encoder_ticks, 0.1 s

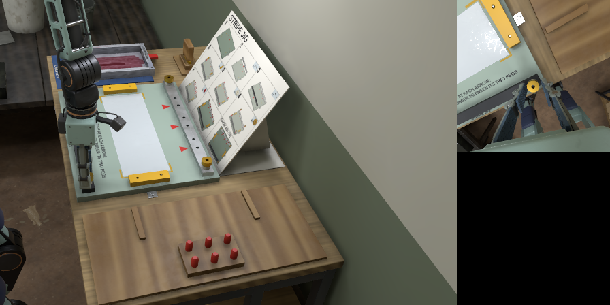R joints -17 32 -27 142 55 17 131, 317 -46 63, -1 -1 -100, -21 -98 1, 39. Torso joints 429. Base. Camera 241 -1023 943, 32 71 -63, 94 -32 12
1857,2409,1739,3664,2677,2236,3539,39,429,0,0,2048

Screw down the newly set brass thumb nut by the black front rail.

1899,2400,1784,3666,2610,2213,3385,39,429,0,0,2048
